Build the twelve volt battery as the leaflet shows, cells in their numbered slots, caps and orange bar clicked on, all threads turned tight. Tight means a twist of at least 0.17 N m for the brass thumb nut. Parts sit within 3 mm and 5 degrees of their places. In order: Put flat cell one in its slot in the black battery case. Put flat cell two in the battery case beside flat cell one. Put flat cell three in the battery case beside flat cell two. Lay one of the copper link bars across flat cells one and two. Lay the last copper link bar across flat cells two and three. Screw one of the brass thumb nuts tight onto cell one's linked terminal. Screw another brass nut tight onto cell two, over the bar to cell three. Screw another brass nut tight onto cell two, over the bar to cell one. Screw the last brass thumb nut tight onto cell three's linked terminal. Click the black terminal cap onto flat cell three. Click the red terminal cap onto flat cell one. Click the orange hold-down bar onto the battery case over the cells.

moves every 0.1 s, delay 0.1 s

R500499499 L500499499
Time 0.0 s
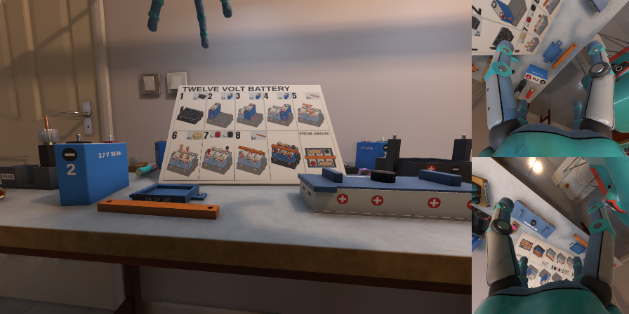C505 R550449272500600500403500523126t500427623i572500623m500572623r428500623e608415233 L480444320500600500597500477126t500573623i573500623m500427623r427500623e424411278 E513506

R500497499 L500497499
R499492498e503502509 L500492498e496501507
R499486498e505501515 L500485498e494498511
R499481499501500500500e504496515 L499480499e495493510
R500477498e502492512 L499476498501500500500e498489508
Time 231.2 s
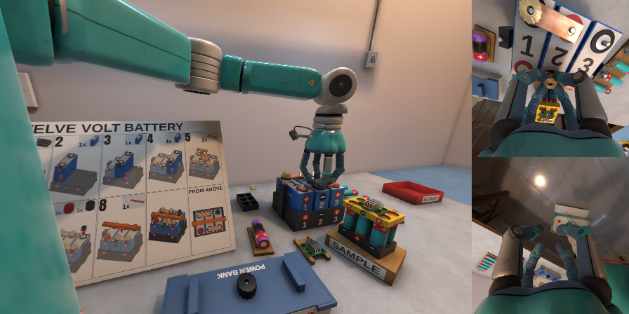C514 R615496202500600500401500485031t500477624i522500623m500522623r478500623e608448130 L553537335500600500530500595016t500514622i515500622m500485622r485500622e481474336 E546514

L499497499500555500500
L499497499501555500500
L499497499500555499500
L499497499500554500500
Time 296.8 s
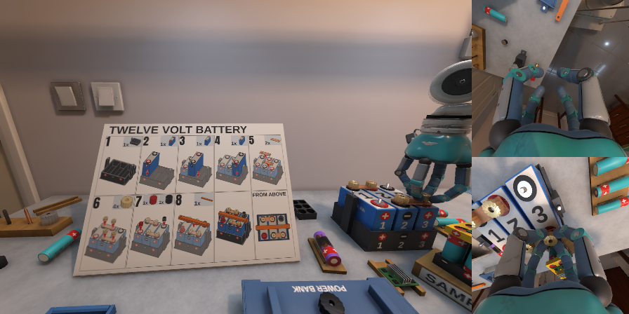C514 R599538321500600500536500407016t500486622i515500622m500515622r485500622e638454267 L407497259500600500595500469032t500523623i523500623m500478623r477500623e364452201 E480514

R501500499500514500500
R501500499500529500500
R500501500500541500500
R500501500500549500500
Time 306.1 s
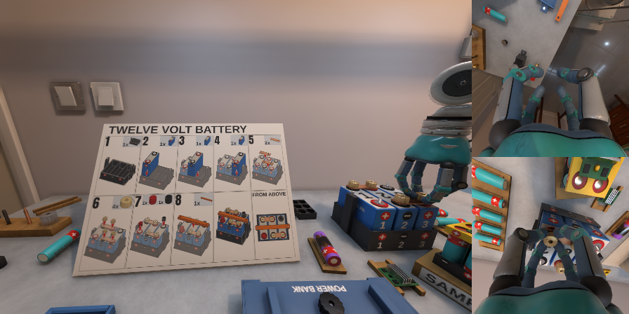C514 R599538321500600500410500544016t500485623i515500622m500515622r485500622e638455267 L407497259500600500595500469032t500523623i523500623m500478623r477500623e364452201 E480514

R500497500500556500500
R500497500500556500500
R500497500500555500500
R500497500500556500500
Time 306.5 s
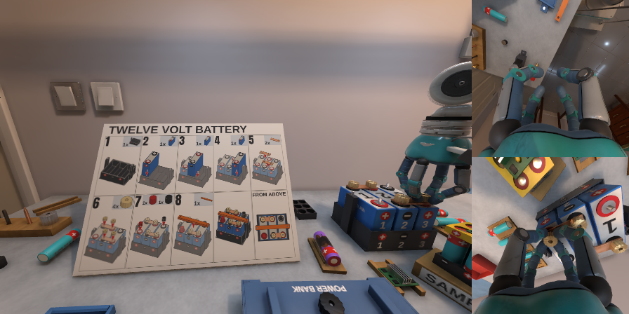C514 R599538321500600500482500598016t500485623i515500622m500515622r485500622e638455267 L407497259500600500595500469032t500523623i523500623m500478623r477500623e364452201 E480514

R500497500501556500500
R500497500501556499500
R500497500500556500500
R500497500500556500500
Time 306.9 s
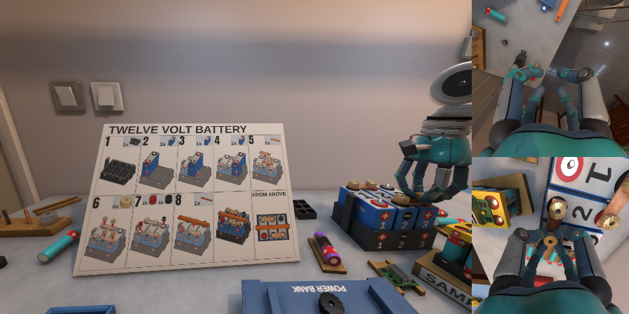C514 R599538321500600500560500580016t500485623i515500622m500515622r485500622e638455267 L407497259500600500595500469032t500523623i523500623m500478623r477500623e364452201 E480514

R500497500500554500500
R500497500500549500500
R500497500500544500500
R500497500500538499500
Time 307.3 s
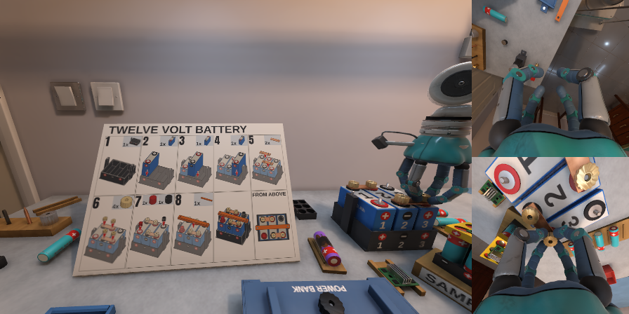C514 R599538321500600500599500515016t500485623i515500622m500515622r485500622e638455267 L407497259500600500595500469032t500523623i523500623m500478623r477500623e364452201 E480514

R500497500500533499500
R500497500501529500500
R500497499501526500500
R500497499500522500500
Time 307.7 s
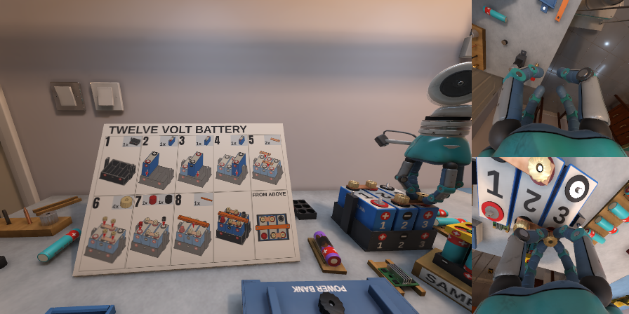C514 R599538321500600500594500465016t500486623i515500622m500515622r485500622e638455267 L407497259500600500595500469032t500523623i523500623m500478623r477500623e364452201 E480514

R500497499500517500500
R500497499500509500500
R500497499500503500500
hold
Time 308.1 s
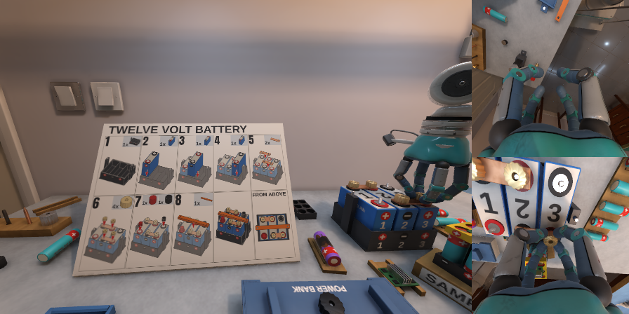C514 R599538321500600500582500443016t500486623i515500622m500515622r485500622e638455267 L407497259500600500595500469032t500523623i523500623m500478623r477500623e364452201 E480514

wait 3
R500496499
R500495499
hold
hold
R500495499500497500500t500506497i492500496m500491496r509500496
R500495499500494500500t500500499i499500500m500499500r501500500
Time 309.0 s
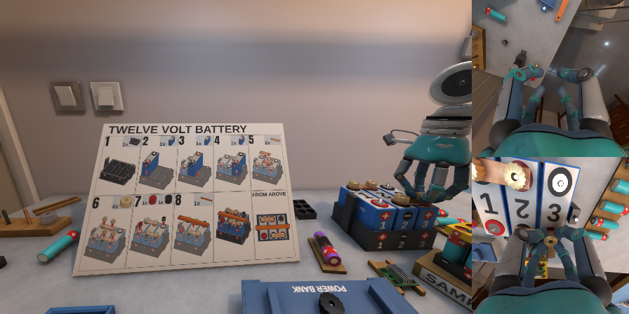C514 R599538321500600500582500443016t500485623i515500622m500515622r485500622e638455267 L407497259500600500595500469032t500523623i523500623m500478623r477500623e364452201 E480514

R500495499500489500500t500499500i501500500m500501500r499500500
R500496499500483500500t500498500i502500500m500502500r498500500
R500498499500473500500t500497500i503500499m500503499r497500499
R500499499500464500500t500496499i504500499m500504499r496500499
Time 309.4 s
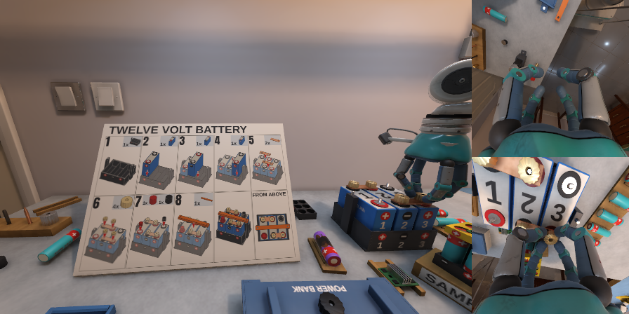C514 R599537321500600500590500457021t500483623i517500623m500518623r483500623e638455267 L407497259500600500595500469032t500523623i523500623m500478623r477500623e364452201 E480514

R500499499500453500500t500496500i502500500
R500499499500444500500i502500500m500502500r497500500
R501499499500440500500i502500501m500501501r498500501
R501499500500440500500t500499500m500501501
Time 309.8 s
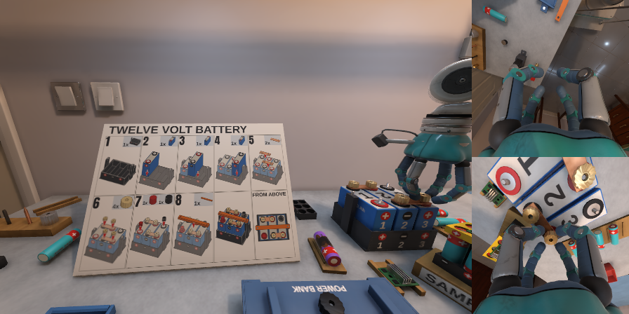C514 R599537321500600500595500532029t500479623i520500622m500521622r479500622e638454267 L407497259500600500595500469032t500523623i523500623m500478623r477500623e364452201 E480514

R500499500500440500500r499500501
R500499499500440500500
R500499499500439500500
R500499499500439500500
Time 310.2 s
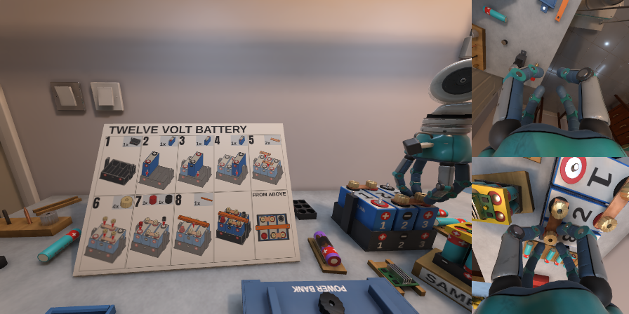C514 R599537321500600500535500594030t500478623i522500623m500522623r478500623e638454266 L407497259500600500595500469032t500523623i523500623m500478623r477500623e364452201 E480514

R500499500499440500500
R500499500499440500500
R500499500500440500500
R500499499500440500500
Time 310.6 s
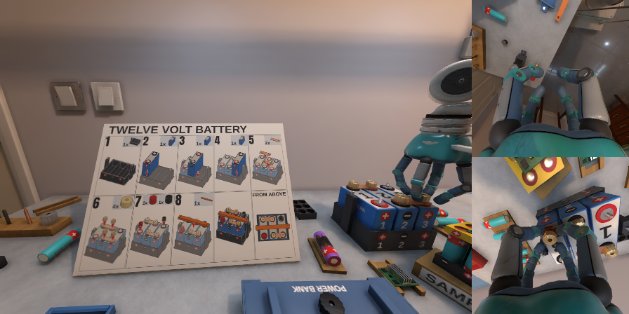C514 R599537321500600500449500586030t500478623i522500623m500522623r478500623e638455267 L407497259500600500595500469032t500523623i523500623m500478623r477500623e364452201 E480514

R500498499500440500500
R500499499500439500500
R501499500500439500500
R501499500500440500500
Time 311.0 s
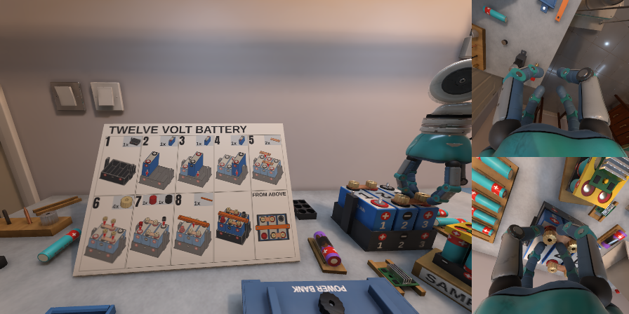C514 R599537321500600500401500515030t500478623i522500623m500522623r478500623e638455267 L407497259500600500595500469032t500523623i523500623m500478623r477500623e364452201 E480514

R500498499500440500500
R500498499500440500500
R500499499500440500500
R500499500500440500500
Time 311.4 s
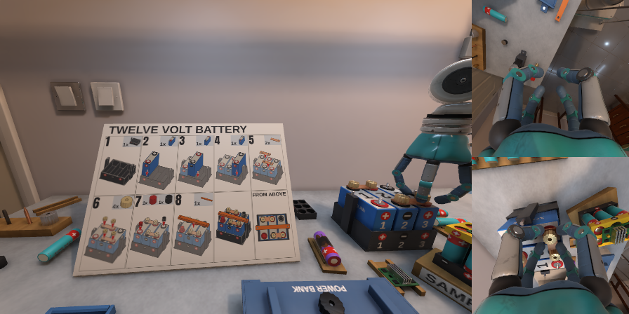C514 R599537321500600500426500433030t500478623i522500623m500522623r478500623e638454266 L407497259500600500595500469032t500523623i523500623m500478623r477500623e364452201 E480514

R500499500500440500500
R500499500500441500500
R500499499500447500500
R500499499500456500500
